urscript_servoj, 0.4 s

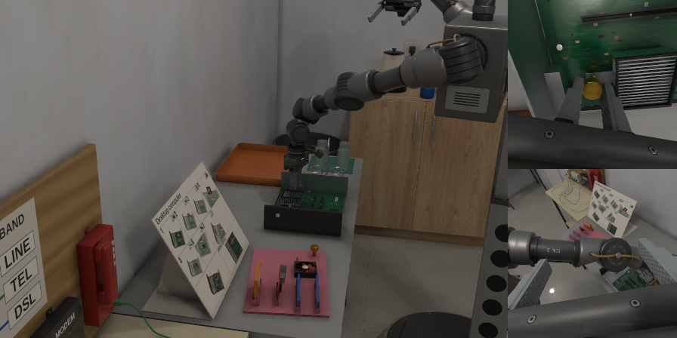R joints 123 30 -67 142 -51 -2 -27, 331 25 668, 26 83 -50, 95 -30 -1, 110. L joints 70 -15 -133 23 -55 24 137, 606 64 61, 0 0 -100, 9 100 0, 23. Torso joints 860. Base. Camera -127 1975 893, 40 -85 -35, -90 -43 1
servoj([2.1535, 0.5273, -1.1696, 2.4767, -0.8982, -0.0357, -0.4695]) # right
rq_move(0) # right
servoj([1.2167, -0.2545, -2.3271, 0.3928, -0.9526, 0.4200, 2.3951]) # left
rq_move(202) # left
set_torso([0.860])
set_base([0.000, 0.000, 0.0000])

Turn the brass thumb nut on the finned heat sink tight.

servoj([2.1547, 0.5283, -1.1687, 2.4766, -0.8980, -0.0339, -0.4688]) # right
servoj([1.2655, -0.2264, -2.4100, 0.5358, -0.8624, 0.4326, 1.5220]) # left
rq_move(255) # left
set_base([0.000, 0.000, 0.0001])
